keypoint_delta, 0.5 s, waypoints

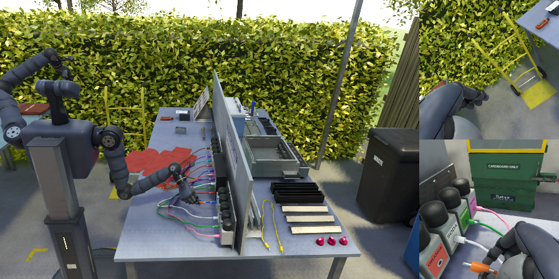R -22 967 1165, 63 78 2, 2 0 -100, 0, tips 14 36 124, 16 58 126, 7 45 62, -10 43 56, -22 42 51. L -874 492 1691, 0 100 0, 6 0 -100, 96, tips 15 12 123, 21 -106 124, 4 -106 125, -13 -107 122, -28 -104 102. Base. Camera 1081, 2 45 89, 100 -4 0

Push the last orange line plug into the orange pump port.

R553540493494505496494505505t504533484i507466482m500500501r500500499l501499500 L500500500 B499500500
